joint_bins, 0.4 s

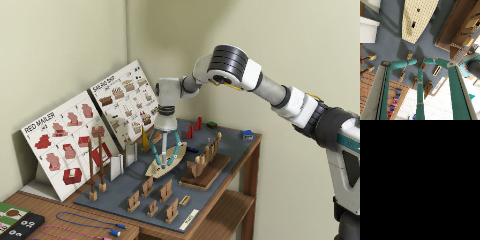R joints 131 4 110 117 65 57 -44, 375 -589 124, 5 -1 -100, -43 90 -3, 24, tips 0 -18 199, 16 10 200, -16 10 200. Torso joints 307. Base. Camera 1321 961 1118, -50 -76 -41, -84 54 1

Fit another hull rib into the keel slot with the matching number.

108 126 120 106 132 150 227 35 128 128 128 128 128 128 128 128 128 128 128 128 128
